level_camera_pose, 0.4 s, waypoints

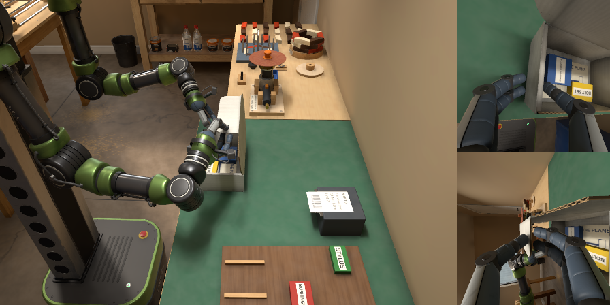R -26 602 813, 44 23 87, 5 96 -28, 6, tips 0 -16 144, 12 9 144, -12 5 144. L -74 743 1035, 49 82 -29, -4 -31 -95, 26, tips 0 22 145, 12 -21 147, -12 -21 147. Base. Camera 813, -2 64 77, 100 3 0
R493650453544523587505596472006t500500500i500500500m500500500 L481686509549582471496469405026t500500500i500500500m500500500 B500500500

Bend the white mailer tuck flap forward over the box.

R496645453529539587457587475034t500487501i500513502m500515502 L483677513555578469489470405046t500511500i500489500m500489500
